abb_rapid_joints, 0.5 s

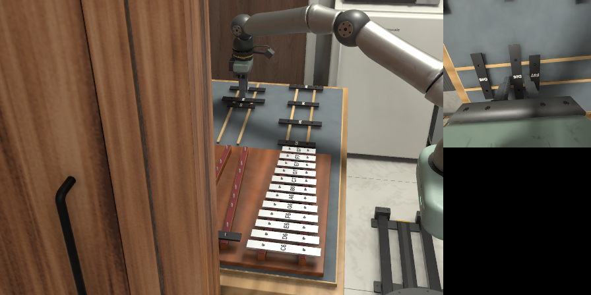R joints 31 64 15 43 -14 74 -22, 684 -307 913, 0 0 -100, -3 100 0, 32. Torso joints 515. Base. Camera 354 1282 1714, 21 -82 -53, -97 -23 -3
MoveAbsJ [30.7,64.2,15.0,42.6,-14.0,74.5,-21.8], vmax, fine, tool0;
g_MoveTo 31.6;
Set_torso [514.8];
Set_base [0.0,0.0,0.0];

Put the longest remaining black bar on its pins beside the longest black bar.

MoveAbsJ [30.7,65.4,14.9,43.3,-14.1,72.5,-22.1], vmax, fine, tool0;
Set_base [0.0,-0.2,0.0];
